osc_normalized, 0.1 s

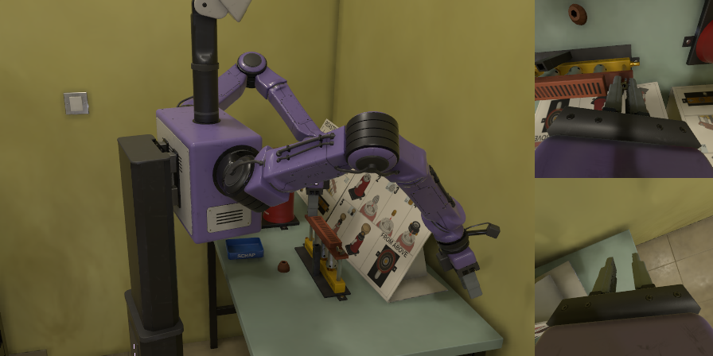R 547 -434 132, 41 -16 -90, -37 -93 0, 30. L 402 75 137, 0 0 -100, 43 90 0, 13. Base. Camera -335 -1213 814, 39 85 -36, 91 -41 1

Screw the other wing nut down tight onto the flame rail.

[0.000, 0.000, 0.000, 0.000, 0.000, 0.000, 0.36, 0.000, 0.000, 0.000, 0.000, 0.000, -0.066, 1.00, 0.000, 0.000, 0.000]
